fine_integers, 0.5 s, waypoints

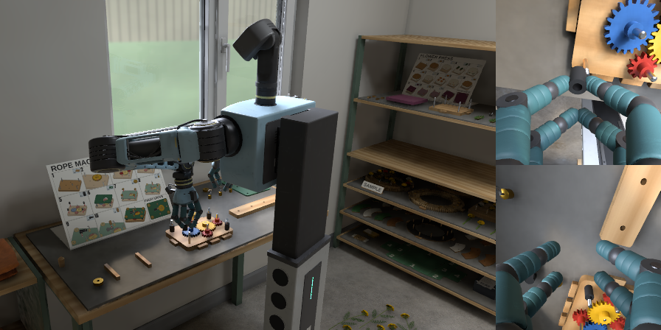R 381 -202 124, 0 0 -100, -100 -10 0, 34, tips 18 -25 131, 19 25 131, -19 25 131, -19 -25 131. L 264 113 111, -17 1 -99, -2 -100 -1, 10, tips 19 12 130, 19 -14 131, -19 -5 128, -19 5 128. Base. Camera -686 1075 820, 56 -76 -34, -79 -61 4
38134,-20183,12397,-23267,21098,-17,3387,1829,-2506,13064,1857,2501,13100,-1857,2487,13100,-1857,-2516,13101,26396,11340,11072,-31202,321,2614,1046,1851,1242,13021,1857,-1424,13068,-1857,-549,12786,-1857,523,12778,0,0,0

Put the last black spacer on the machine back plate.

38126,-20162,12411,-23263,21092,-43,3373,1828,-2595,13130,1857,2476,13095,-1857,2463,13030,-1857,-2449,13128,25386,10263,11035,-31268,321,2705,0,1851,-233,12321,1857,1075,11817,-1857,938,11885,-1857,-1032,11934,-1,3,-1
